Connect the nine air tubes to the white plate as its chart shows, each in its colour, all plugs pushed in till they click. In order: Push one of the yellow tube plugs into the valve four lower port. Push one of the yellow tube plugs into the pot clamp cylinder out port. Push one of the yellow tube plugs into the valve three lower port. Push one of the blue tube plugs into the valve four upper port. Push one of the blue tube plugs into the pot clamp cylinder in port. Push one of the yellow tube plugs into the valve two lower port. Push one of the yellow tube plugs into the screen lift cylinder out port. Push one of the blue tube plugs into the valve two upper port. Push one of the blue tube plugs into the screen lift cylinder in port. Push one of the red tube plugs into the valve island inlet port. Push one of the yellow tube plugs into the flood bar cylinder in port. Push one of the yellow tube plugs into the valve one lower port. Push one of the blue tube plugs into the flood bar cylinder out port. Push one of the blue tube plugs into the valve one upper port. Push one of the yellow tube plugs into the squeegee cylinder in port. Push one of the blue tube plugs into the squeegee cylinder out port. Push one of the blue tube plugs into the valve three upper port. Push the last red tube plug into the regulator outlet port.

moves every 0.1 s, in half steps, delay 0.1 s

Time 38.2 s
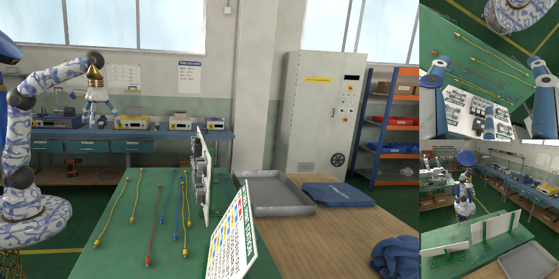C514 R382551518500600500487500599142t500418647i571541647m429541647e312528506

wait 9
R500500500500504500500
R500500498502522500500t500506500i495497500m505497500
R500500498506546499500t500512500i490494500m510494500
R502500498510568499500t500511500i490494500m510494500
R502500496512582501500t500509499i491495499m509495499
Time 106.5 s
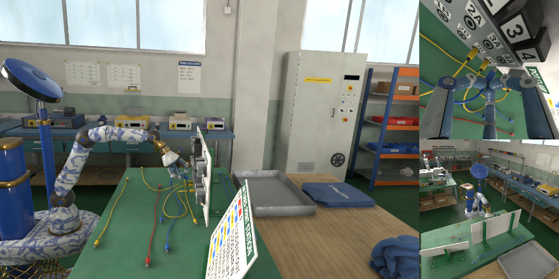C514 R470624555563577490527466410005t500487633i509504631m495505632e349580556

hold
hold
hold
R502498502503496492500
R504496504504490483500
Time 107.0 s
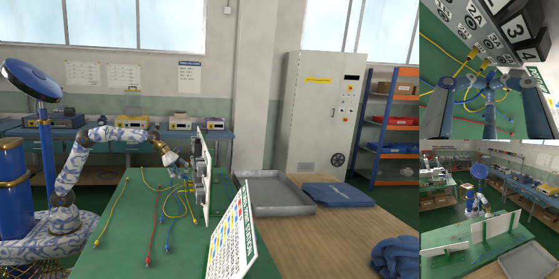C514 R469624555563577491528466410005t500487633i509504631m495505632e349580556

R502494504503488477500
R504496504501488478500
R506498501502490482500i499500500
R508502499503494488500t500501501i499501502m500500502
R510504497501496494500t500504501i497499502m501499502
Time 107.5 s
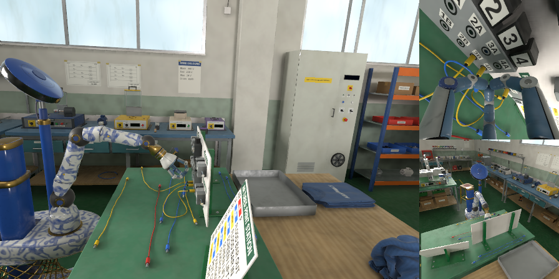C514 R471623556576565499530464412002t500489632i509504631m495503631e342577553

R512506497
R514504498t500505500i495498500m502499500
R510500503t500502499i498499499m503498498
Rt500503497i496498496m505497496
Rt500503497i495498496
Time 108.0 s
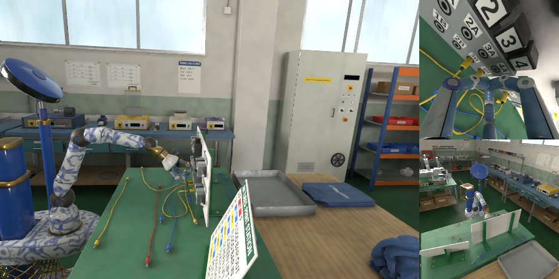C514 R474623556577564500530464412000t500492634i508504634m495504634e344578553

Ri495498497
hold
hold
hold
R479488496502504504500
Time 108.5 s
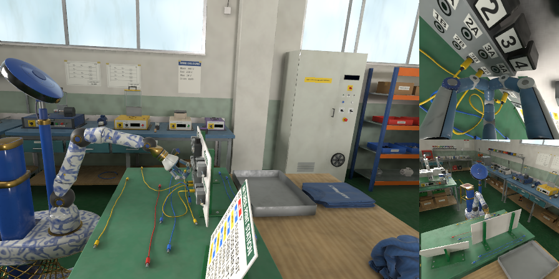C514 R474623556577564500530464412000t500492633i507504633m495503633e344578553

R457474495505510505500
R431462492509520511500i497498498m504497497
R418462491512526519500
R424466491512526519500
R443472493510522513500t500502498
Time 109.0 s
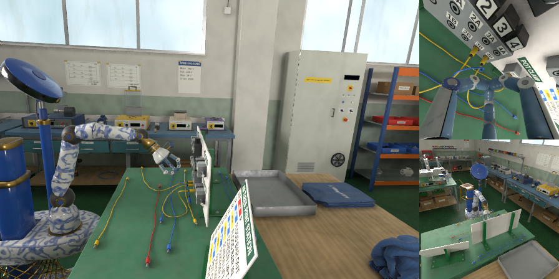C514 R459616554571571494520473406000t500492633i507504633m495503633e335575552

R469484496505514507500
Rm503498497
hold
hold
B500499500
B501491500
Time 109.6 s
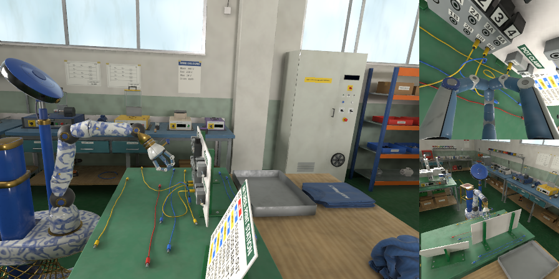C514 R453613554567574491513476404000t500492633i507503633m495503633e330574551

R500500498 B502478500
B502465500
Ri498498498 B503457500
B503456501
B503460501
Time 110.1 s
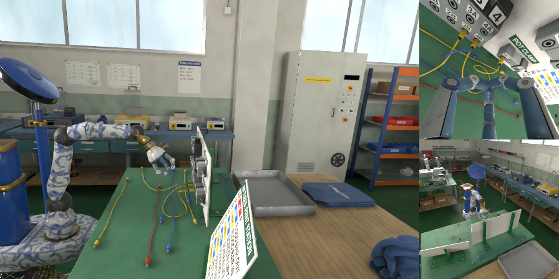C514 R455613543567574491513476404000t500492633i507503633m495503633e333574538

Rt500502499 B502472500
B501487500
hold
hold
hold
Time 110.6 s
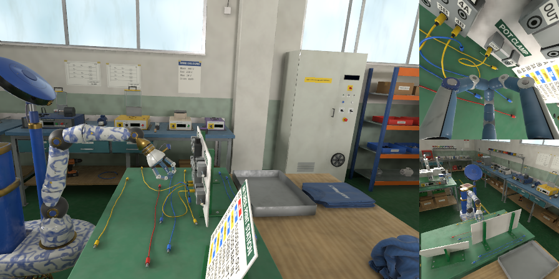C514 R458613529567574491513476404000t500492633i508503633m495503633e335574526

hold
hold
R501512476505514507500t500501499i498499498m502499498
R504526447510530513500t500499499i500500499m499501498
R505540425510542519500t500492500i506504500m492505500
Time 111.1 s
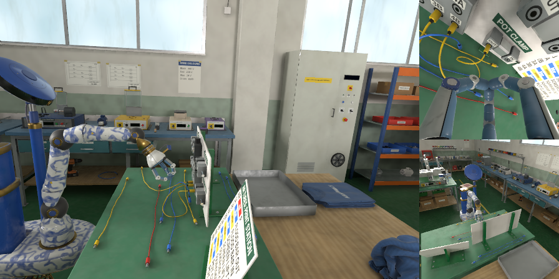C514 R458615525563576488507479403000t500491633i508503632m495503633e336574526

R506546411510552521500t500496500i503502500m495503500
R509550406508558519500t500492501i507504501m492505501
R511552406506560517500t500497500i503502500m496502500
R513554408502560516500t500493500i507505500m493504500
R515558408497560512500
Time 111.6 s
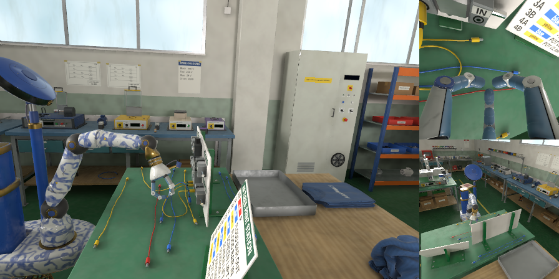C514 R460628501539587470463485409016t500483633i514507632m486508633e352579529

R518558411493560509500
R520558415491560507500
R523560417487558506500i500500501
R521560421484554504500i499500500
R516548434486544502500t500501500
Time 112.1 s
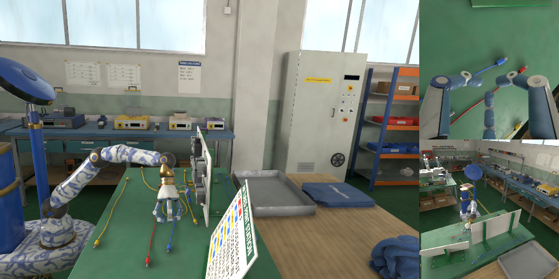C514 R464644477509586450422475442027t500479633i518510633m482511633e377594529

R512536450488532499500
R508522469490520499500
R506512485494510499500
R501504494
hold
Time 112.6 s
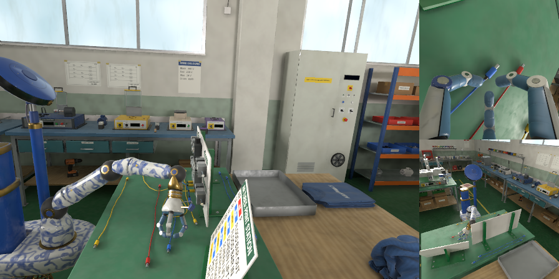C514 R466652467497582443411471463026t500480633i518511633m482511633e390608525

hold
R500516486500492500500
R499532476500486500500m501499500
R498534480500488500500
R499528490500492500500
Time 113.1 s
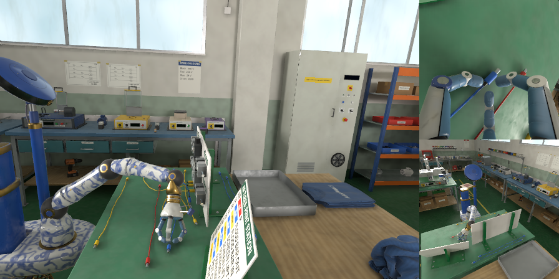C514 R466656464500582443414471458025t500480633i518511633m482510633e389606525

R500516496
R500510498
R500510498
hold
Rt500502501i498498500m502498500
Rt500504501i496497500m504497500
hold
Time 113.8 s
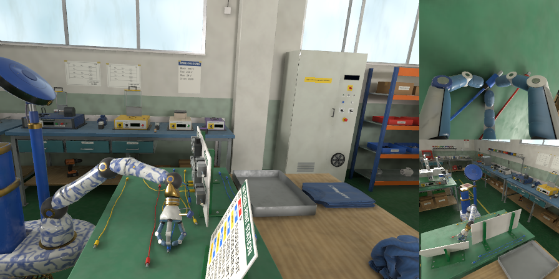C514 R466658464503582443415472456023t500481632i517510633m484510633e388605525

Rt500504500i496498500m504497500
Rt500504500i496498500m504497500
Rt500504500i496498500m504497500
Rt500504500i500501500m504497500
Rt500501500i500501500m500500499
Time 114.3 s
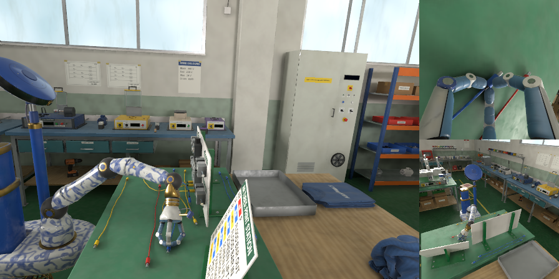C514 R466658464502582443415472456012t500487632i514507632m489507633e388605525

Rt500501499i496498498m503497497
Rt500502498i494497497m504496496
hold
hold
R498484498500498500500
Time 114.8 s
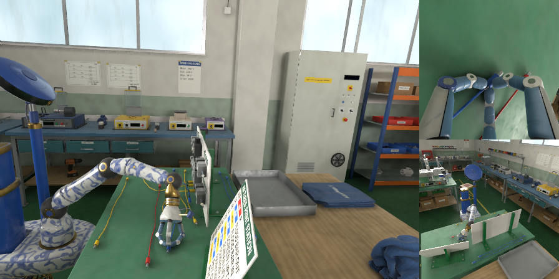C514 R466658464502582443415472456011t500487632i513507631m490507633e388605525

R496458496498494500500i497498499
R489424493496486498500t500502499i497499499m504498498
R483404490496480498500i499500501m503498499
R477394489496478498500m502498499
R479392488494476499500
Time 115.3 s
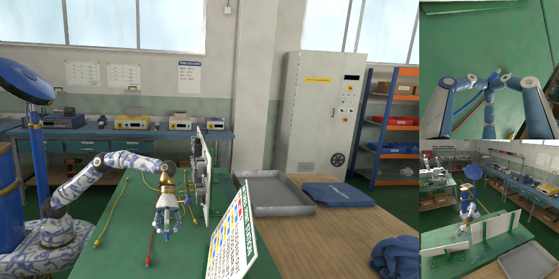C514 R464641462510581442420471447006t500488632i509505630m492505632e382599525

R479392490492476497500t500502499
R479392490489476495500
R481390494487476493500
R483390496485478492500
R485394496483478490500
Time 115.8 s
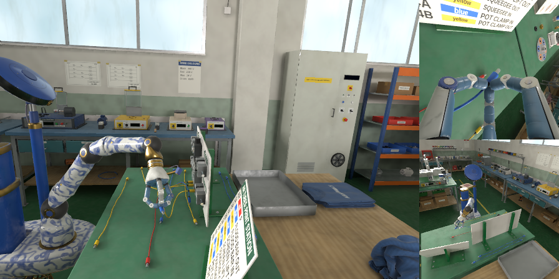C514 R459612460527574439433469433006t500488632i509505631m491505632e369588524

R485392496481478488500
R486392498478480486500
R486394500476482487500
R488394501476482485500
R488394501474482483500
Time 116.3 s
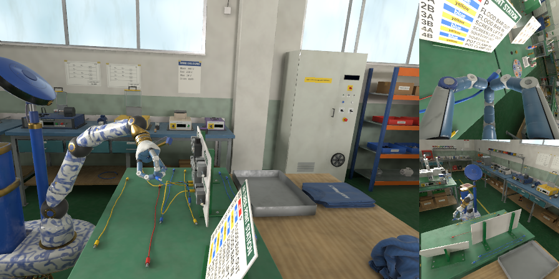C514 R456583459546558433442462428006t500488632i509505631m491505632e357581524

R490394501474484483500
R490394501472486485500
R492408501474488487500i499499500m503498498
R492426501481490488500t500503499
R494456501489494493500
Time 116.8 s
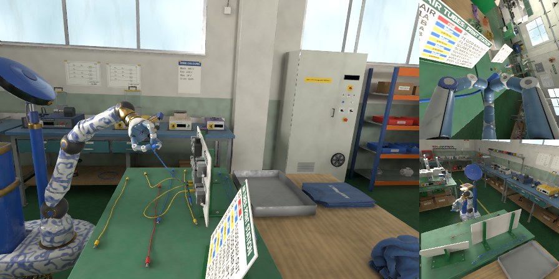C514 R453555459562534429446454430006t500488632i509505631m491505632e349577524

Ri499499499m504498498
hold
hold
hold
hold
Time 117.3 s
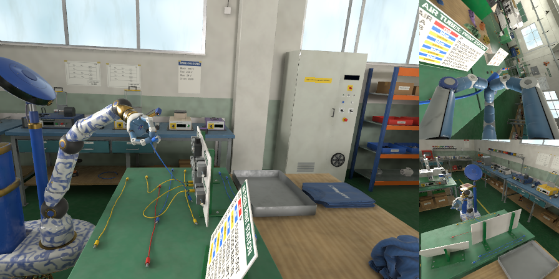C514 R453552460564531429446452430005t500488633i508505630m492505633e348577523

hold
hold
hold
hold
hold
